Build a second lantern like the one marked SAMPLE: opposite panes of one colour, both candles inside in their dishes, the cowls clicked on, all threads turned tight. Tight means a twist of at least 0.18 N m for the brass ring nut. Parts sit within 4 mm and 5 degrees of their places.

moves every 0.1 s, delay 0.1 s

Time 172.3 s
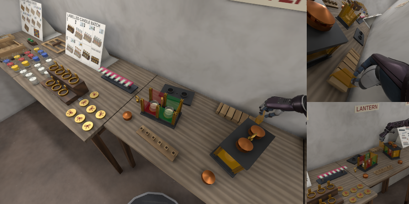C550 R621622334509599510424500565000t513530605i514548606m506537562r491534555l482533550e610556260 E504550

Rt500506500
R498500499t500505498i500495498
Rt501508496i501492497m500500498r500500498l500500498
Rm500500497
Rt502509497i502490497r500500498
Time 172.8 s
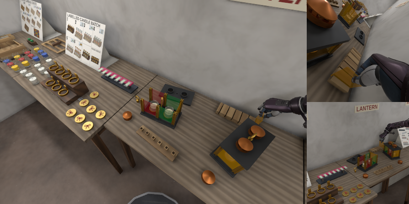C550 R621624334509599511424500565000t512533605i514545606m506537562r491534555l482533550e610557260 E504550

Rm500500497r500500498l501500498
R499497500i501491497m500500497r500500498
R499487500e501492499
R497476501m500500497r500500498l500500498e502486496
R484470507
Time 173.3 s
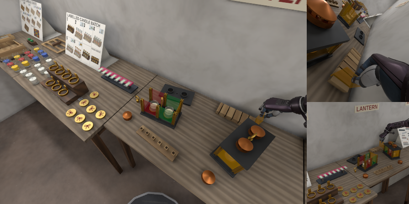C550 R621622335509599511424500565000t513532605i514543606m506537557r492534552l483533547e610556260 E504550

R469470514500499500500
R459470521t501510497m500501499r500501498l500501499
R455469523500499501500
R453468524500498501500
R454469523501498501500
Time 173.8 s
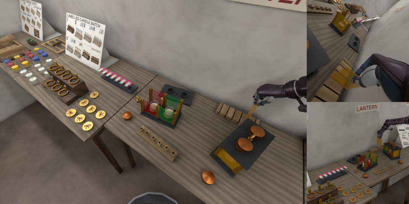C550 R607608342509599511424500565000t512533605i514544606m506538554r492535549l482534545e610549261 E504550

R453469523e490483519
R452470522501499501500e488481521
R451471522
R449474521500498501500
R448476521501498501500
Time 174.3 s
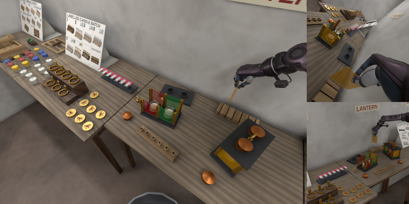C550 R584594354508599512422499563000t512533605i514544606m506538554r492535549l482534544e605541271 E504550

R447480520501498501500e479485525
R444483518
R443487516501499501500
R442494513501498501500
R441499510e473490523
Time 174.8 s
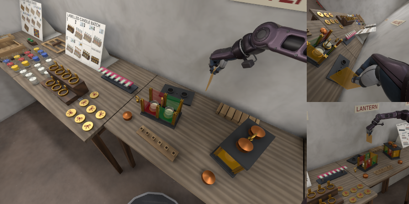C550 R558584364506599513421497561000t512533605i514544606m506538554r492535549l482534544e594534283 E504550

R440504506e472490522
R439506503501499501500e471490520
R440509499501498501500
R441511498501498501500
R441513496501498501500
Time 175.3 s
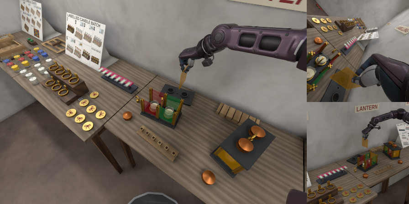C550 R529586367505599513419496559000t512533605i514544606m506538554r492535549l482534544e581529294 E504550

R442514495e463493517
R442514493501499501500e459490515
R443514492501499501500
R451513492
R462510494500499500500e474504508
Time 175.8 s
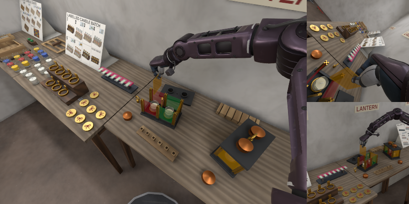C550 R501594365503599514418494557000t512533605i514544606m506538554r492535549l482534544e562526302 E504550

R479506496500499500500e487506505
Re497504502
R499499499
hold
hold
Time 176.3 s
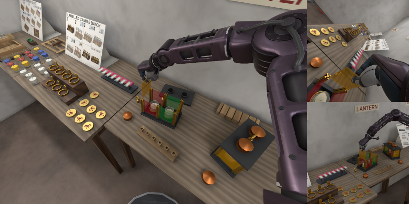C550 R491597364502599514417494556000t512533605i514544606m506538554r492535549l482534544e555528304 E504550

hold
R499500498501500501500
R499501498
R499503498500500501500
R499505499e503507501
R499506499e502508502
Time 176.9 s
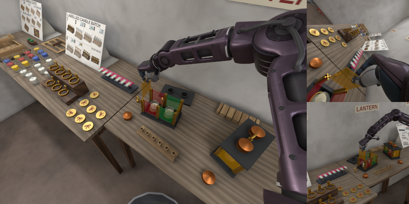C550 R491597364501599515417493556000t512533605i514544606m506538554r492535549l482534544e555528305 E504550

R499506499e501507502
R499505499e502506501
R499503499
hold
hold
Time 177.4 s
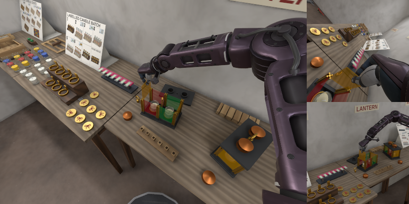C550 R491600363501599515417493556000t512533605i514544606m506538554r492535549l482534544e556531305 E504550

hold
R499512499
R499525499e500520505
R499535499e500527506
R500537499e501530505
R500535499e499528504
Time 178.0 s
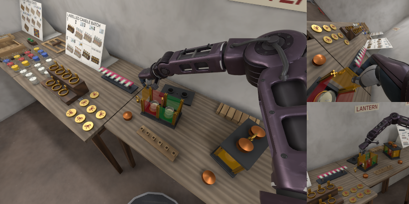C550 R491608364501599514417493556000t512533605i514544606m506538554r492535549l482534544e556537307 E504550

R499529499e501526502
R499517499
hold
hold
hold
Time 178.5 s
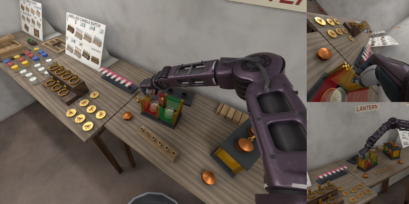C550 R491620363501599515417493556000t512533605i514544606m506538554r492535549l482534544e556547308 E504550

Rt501505499i500496499
R499498500t501500500i500499500
Rt500498500i500502500
R499496499t500496500i500504500
R499489498t500491499i499511499m500499502r500500502l500500501
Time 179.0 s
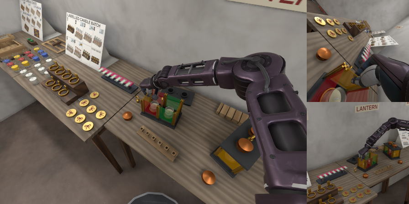C550 R491620364501599515417493556000t512531605i514544606m506538554r492535549l482534544e556547308 E504550

R499482498i498513499m500499504l500498502
R499485499t500496499i499509498m500499506l501498503
Ri499503500r500500502
Rm500500504
Rt500501500r500500502l500500501
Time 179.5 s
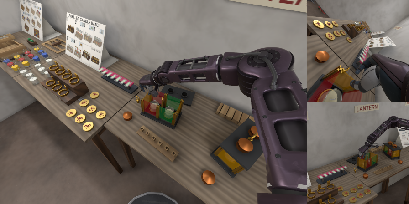C550 R491615364501599515418493556009t512524604i512555605m506536560r492535552l483532547e557544307 E504550

R499499499i500498500l500500501
R499494499r500500502l500500501
R499484499l500500501
R499477499l500500501
R499474499r500500501
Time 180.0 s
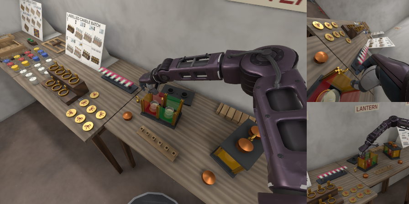C550 R491611364501599515417493556007t512525604i513553606m506537562r492535554l482532549e557543307 E504550

R499479498
Rr500499501l500501501
R499497499
hold
hold
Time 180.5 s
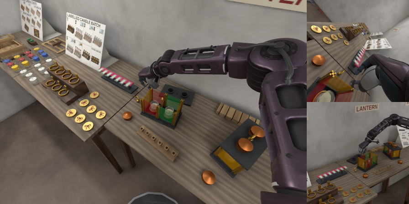C550 R491605363501599515417493556008t512525604i513553606m506537562r492534555l482533550e559539306 E504550

B501501500
B504507500
B511519499
B520532497
B527542496
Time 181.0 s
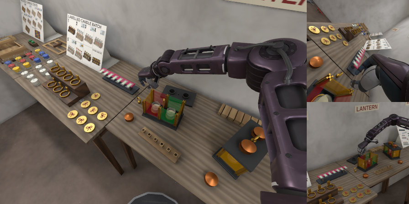C550 R490604364501599515417492556008t512525604i513553606m506537562r492534555l482533550e558539307 E504550

B530548496
B531550497
B529548497
B525541497
B518529498
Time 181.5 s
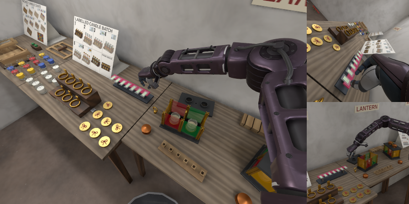C550 R491605363501599514417493556008t512525604i513553606m506537562r492534555l482533550e561539304 E504550

B511516499
hold
hold
hold
hold
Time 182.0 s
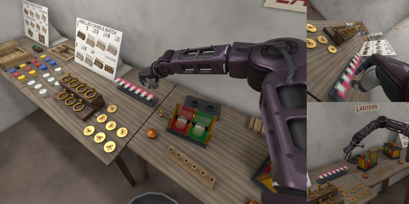C550 R491605363501599515418492556008t512525604i513553606m506537562r492534555l482533550e558539306 E504550

hold
hold
hold
hold
E492501
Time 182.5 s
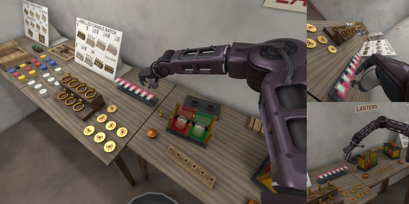C550 R491605363501599515417493556008t512525604i513553606m506537562r492534555l482533550e559539306 E504550

E469504
E435508
E402512
E380515
E375516
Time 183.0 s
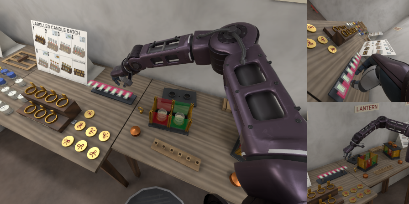C552 R455604357497599514405493531008t512525604i513553606m506537562r492534555l482533550e536538320 E488552

E388514
E418510
hold
hold
hold
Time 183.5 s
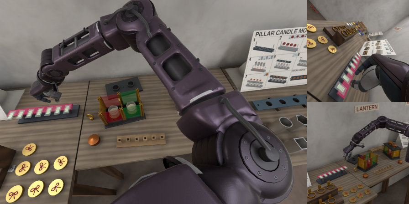C555 R402603324491599511402493484008t512525604i513553606m506537562r492534555l482533550e490537328 E461555

hold
hold
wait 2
R509504507500499500500t500489500i500511500
R518508517501498499500t501477501i500523500
R529513528501497499500t501476500i500524499
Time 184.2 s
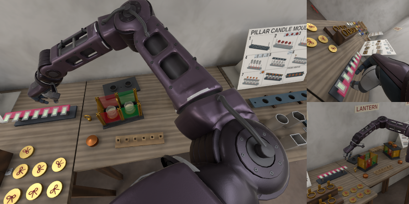C555 R403604324491599511402493482015t512520604i513558606m506537562r492534555l482533550e490538329 E460555

R534516533501497499500t500483500
R537518536500496499500i500507499
R537518536501496498500e534521512
R538518537501496498500e532519510
R538519537501496498500e531520506
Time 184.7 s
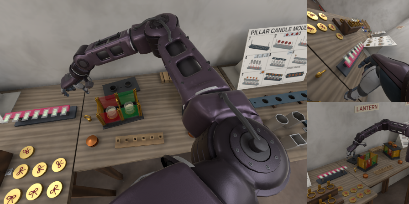C556 R419613341492599512403495476047t512499605i512579605m506537562r492534555l482533550e506548336 E460555

R537520536501495498500e529525504
R537520537501495498500e524522502
R536522535501496498500e518522501
R536521536501497499500e517521499
R536523535501497499500e512521498
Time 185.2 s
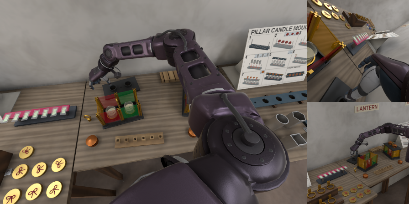C556 R438622360494599512405498469047t512499605i512580605m506537562r492534555l482533550e518557338 E460555

R535524534501497499500e507519497
R529520529501497499500
R522515521501498499500
R512508511
R505503503
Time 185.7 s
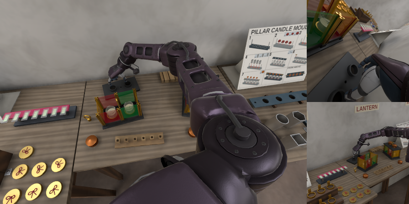C556 R453632374495599513406499465047t512499605i512580605m506537562r492534555l482533550e521566336 E460555

hold
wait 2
R500501498t500504500i500493501
R501504497
R502512497
R501517498t500503500i500496500
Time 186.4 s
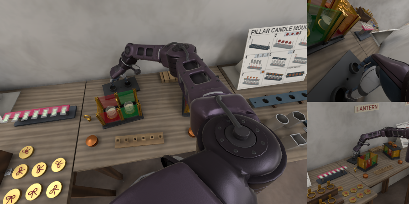C556 R453634374495599513406500465041t512502605i512575606m506537562r492534555l482533550e521567336 E460555

R500514499t500503500
Ri500497500
R500501499t500503500i500496500
Rt500503500
Ri500501500
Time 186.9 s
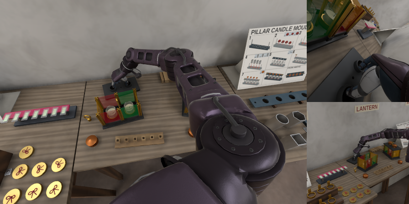C556 R454639374495599513406500465035t512506605i512570606m506537562r492534555l482533550e520571335 E460555

R500499499t500503500
Rt500499500i500499500
Rt501508499i501490499m500500499r500500499l500500499
Rt501517498i502480497m500500497r500500497l500500498
R500498498t502524496i503475495l501500498
R500493498m500500497l501500498
R500486498t501526495i502475494m500500497r500500498l501501498
R500473493r500500498
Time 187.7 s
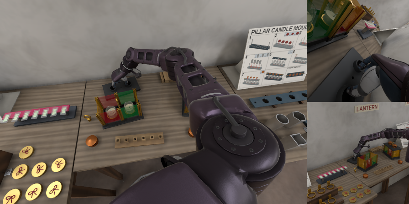C556 R454638374495599513406500465031t513509605i514568605m506537559r492534553l482533548e520570335 E460555

R501461486t502526495m500500497r500500498l500500498e524473506
R503453481r500500498l500500498e526467507
R504449478500501500500
R504448476m500500498r500500498l500500498
R503449475
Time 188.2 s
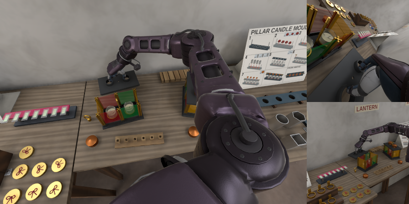C556 R455618367495599514406500466030t513509605i512568605m506537555r492534550l482534545e531558338 E460555

R503451473499501500500
R504454470t501525495m500501499r500501499l500501499e519474497
R506468463500502500500
R507485455500502499500
R507503450499502499500
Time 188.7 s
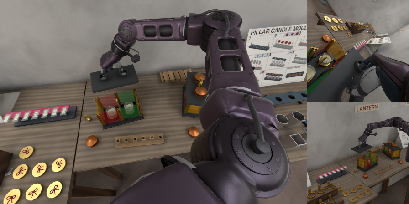C556 R457599352495599514405500468031t513509605i512568605m506538553r492534548l482534543e542546337 E460555

R507513451499502500500t500525495r499501499l500501499
R506516459
R504513468500501500500
R502508481500501500500e503499499
hold
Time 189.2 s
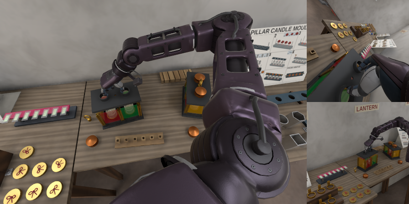C556 R460605333496599514404500471031t512509605i512568605m506538553r491535547l482535542e547546336 E460555

hold
hold
hold
R500499499499500500500
R500498499498500500500
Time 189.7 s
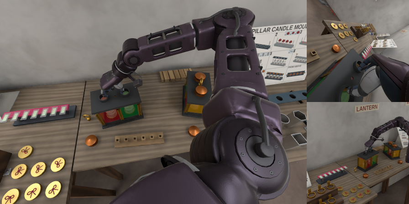C556 R460604332496599514404500471031t512509605i512568605m506538553r491535547l482536542e547544335 E460555

R500500499498500500500
R500502499
R500504499
R500505499
R500506498
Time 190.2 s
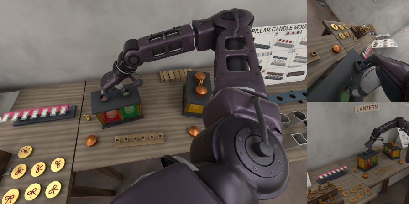C556 R460605332496599511404499471031t512509605i512568605m506538553r491535547l482536542e547544335 E460555

R500506498
R500505499
R500505499
R500505499
R500505499
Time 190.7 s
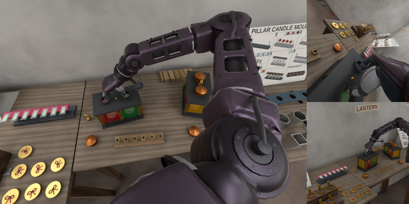C556 R460608332496599511404499471031t512509605i512568605m506538553r491535547l482536542e547546336 E460555

R500504499
R500503498
hold
hold
hold
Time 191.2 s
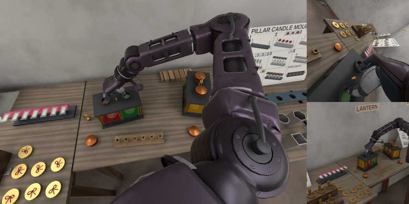C555 R460610332496599511404499471031t511509604i512567605m506538553r491535547l482536542e547547336 E460555

R500488499
R500477499
R499478499
R500489498
hold
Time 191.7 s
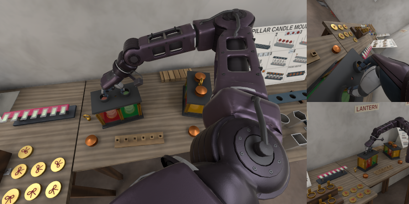C556 R460604332496599511404499471031t511509604i512567605m506538553r491535547l482536542e548545335 E460555

hold
hold
R499498499498501500500
R499499499497501500500
R499501499497501499500
